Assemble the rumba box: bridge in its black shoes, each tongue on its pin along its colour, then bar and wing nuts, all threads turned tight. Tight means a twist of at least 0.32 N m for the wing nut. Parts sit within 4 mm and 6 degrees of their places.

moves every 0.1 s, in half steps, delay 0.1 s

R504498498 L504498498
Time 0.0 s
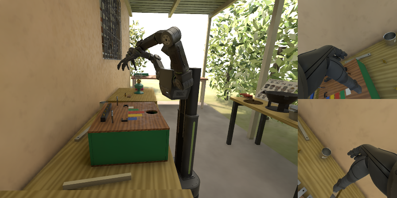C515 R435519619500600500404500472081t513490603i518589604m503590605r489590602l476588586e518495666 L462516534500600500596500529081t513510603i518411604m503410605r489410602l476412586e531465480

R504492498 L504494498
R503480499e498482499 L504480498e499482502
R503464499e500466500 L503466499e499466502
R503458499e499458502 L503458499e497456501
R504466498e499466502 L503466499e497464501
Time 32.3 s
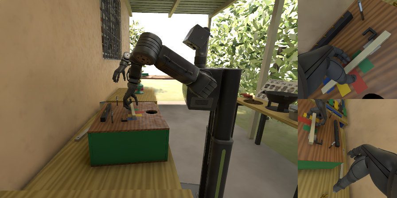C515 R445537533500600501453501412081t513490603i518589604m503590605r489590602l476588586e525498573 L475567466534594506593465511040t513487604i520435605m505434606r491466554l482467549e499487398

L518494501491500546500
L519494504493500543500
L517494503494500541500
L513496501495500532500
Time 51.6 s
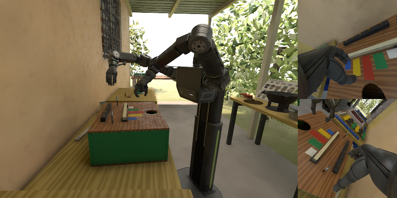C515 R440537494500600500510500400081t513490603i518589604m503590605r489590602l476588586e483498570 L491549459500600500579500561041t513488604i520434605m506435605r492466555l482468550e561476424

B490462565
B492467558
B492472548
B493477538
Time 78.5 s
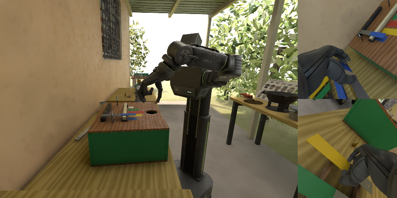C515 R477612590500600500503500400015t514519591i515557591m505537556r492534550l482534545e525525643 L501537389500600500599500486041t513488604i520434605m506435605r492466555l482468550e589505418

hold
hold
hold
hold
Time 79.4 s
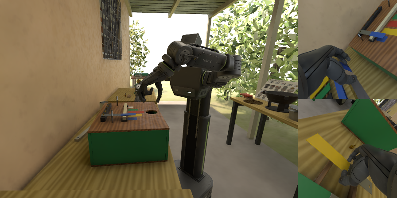C515 R476609587500600500503500400015t514519591i515557591m505537556r492534550l482534545e524524643 L501537390500600500599500486041t513488604i520434605m506435605r492466555l482468550e588505418

R491418393499498497500
R491414385500496496500
R492412384
R490412383499498497500
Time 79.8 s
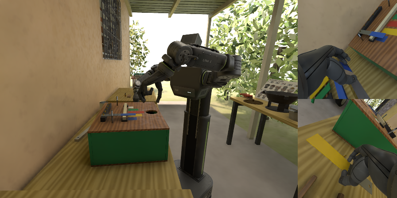C515 R474595568503600501504501400015t514519591i515557591m505537556r492534550l482534545e514520640 L501537389500600500599500486041t513488604i520434605m506435605r492466555l482468550e588505418

R492410384499498497500
R492410384499498497500
R492410384499498497500
R490410383499498497500
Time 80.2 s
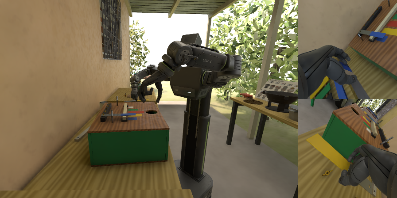C515 R473582552504600502506501400015t514519591i515557591m505537556r492534550l482534545e504521636 L501537389500600500599500486041t513488604i520434605m506435605r492466555l482468550e589505418

R490410383499498495500t499504498
R490410383
R490410383499498497500
R493410382499496497500e405510390
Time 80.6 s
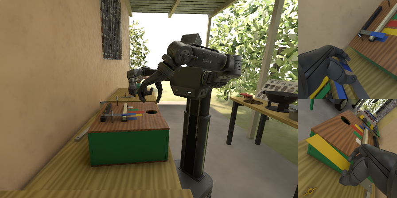C515 R471566530507600502507502400015t514520591i515558592m505537556r492534550l482534545e484526621 L501537389500600500599500486041t513488604i520434605m506435605r492466555l482468550e589505418

R493412382499496497500e410500382
R492418379499496497500e421490374 Le497498501
R491428374499498497500
R490442368499498497500
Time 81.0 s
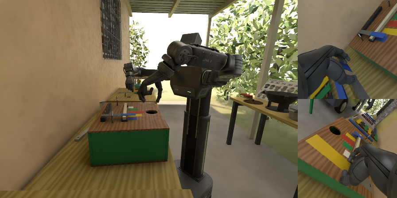C515 R469554513509600502509502400015t514520591i515558592m505537556r492534550l482534545e473526606 L501537389500600500599500486041t513488604i520434605m506435605r492466555l482468550e589505417

R489458361500498496500
R488478358499496497500
R489496357499496497500
R489512357499496497500
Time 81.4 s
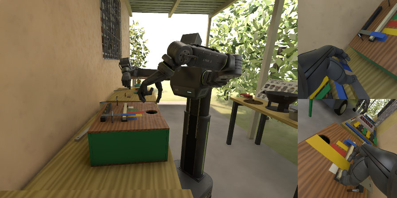C515 R466546488512599504511502401015t514520591i515558592m505537556r492534550l482534545e463524577 L501537389500600500599500486041t513488604i520434605m506435605r492466555l482468550e589505417

R488524358499498497500e499498356
R487534360499498497500
R488538363499498497500
R488544375
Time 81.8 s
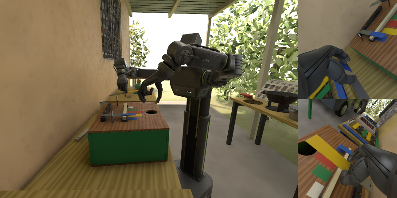C515 R464550465514599504513503401015t514520591i515558592m505537556r492534550l482534545e464525554 L501537389500600500599500486041t513488604i520434605m506435605r492466555l482468550e589504417

R489546393500498500500
R492546428
R496542460
R498534485
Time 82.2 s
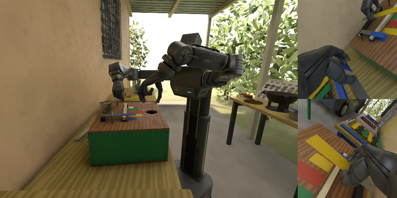C515 R463557448515599506515503401015t514520591i515558592m505537556r492534550l482534545e469527539 L501537389500600501599500486041t513488604i520434605m506435605r492466555l482468550e589504417

R498524499
R498514503
R498510503
R501506503
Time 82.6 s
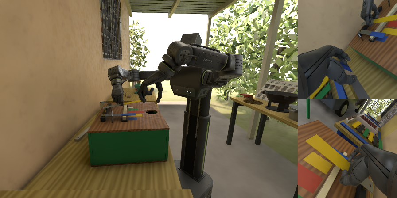C515 R462561446515599505514503401015t514520591i515558592m505537556r492534550l482534545e469529538 L501537389500600500599500486041t513488604i520434605m506435605r492466555l482468550e589504417

hold
hold
hold
hold
hold
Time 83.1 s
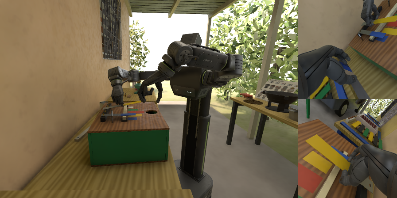C515 R462561446515599505514503401015t514520591i515558592m505537556r492534550l482534545e469529538 L501537389500600501599500486041t513488604i520434605m506435605r492466555l482468550e589504417

R501500505
hold
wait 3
R494504506498502496500
R489512507496504495500
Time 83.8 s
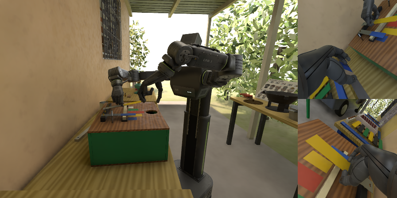C515 R462562447515599505514503401015t514520591i515558592m505537556r492534550l482534545e469529539 L501537389500600501599500486041t513488604i520434605m506435605r492466555l482468550e589504417

R489518507496504495500
R494516506
R502512504
R505508503499500502500
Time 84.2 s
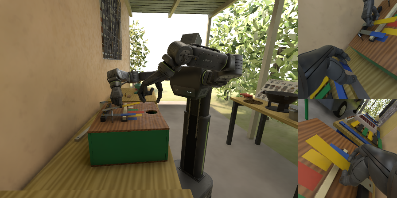C515 R461564447517598503513501401015t514520591i515558592m505537556r492534550l482534545e468532540 L501537389500600501599500486041t513488604i520434605m506435605r492466555l482468550e589504417

R508504502
R508504502500500504500
R507510504498500508500
R505516503498500515500
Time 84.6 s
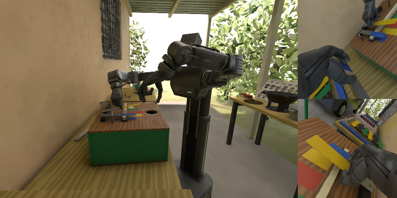C515 R462566447516599503512501401015t513520591i515558592m505537556r492534550l482534545e468532541 L501537389500600501599500486041t513488604i520434605m506435605r492466555l482468550e589504417

R502522504496500519500
R502522504498500520500e497496510
R503514502496500514500t501503499i500495499e497494505
Re499494502
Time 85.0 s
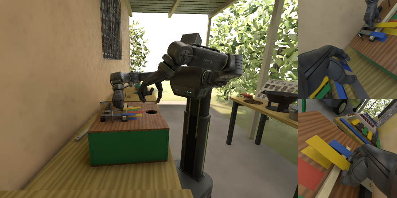C515 R462569447506600501512500401015t514520591i515558592m505537556r492534550l482534545e467532543 L501537389500600501599500486041t513488604i520434605m506435605r492466555l482468550e589505417

R501502503
hold
hold
Rt501502499i501496499
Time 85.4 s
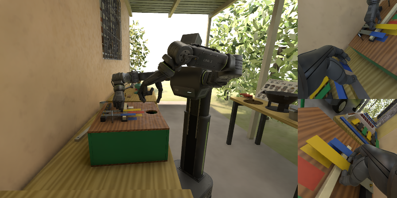C515 R462570447504600500513500401015t514520591i514557592m505537556r492534550l482534545e467532543 L501537389500600501599500486041t513488604i520434605m506435605r492466555l482468550e589505417

Rt500501500i500499500
Rt500499500i500501500
Rt500498500
Rt500498500i500502500
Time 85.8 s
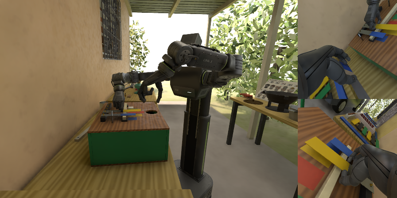C515 R462570447504600500513500401016t514519591i514558592m505537556r492534550l482534545e467532543 L501537389500600501599500486041t513488604i520434605m506435605r492466555l482468550e589505417

Rt499494500i499507500m500500502r500500502l500500501
Ri499507499m500500504l500499502
Rm500500505l500499503
Rr500500502
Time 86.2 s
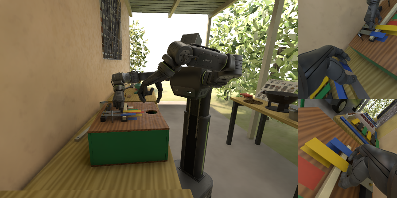C515 R462570447504600500512500401025t513513591i513565592m505536560r492534552l482533547e467532543 L501537389500600501599500486041t513488604i520434605m506435605r492466555l482468550e589505417

Rm500500502
Rm500500501l500500501
Rm500500501r499500502l500500501
Rl500500501
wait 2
R502486504
R502474508
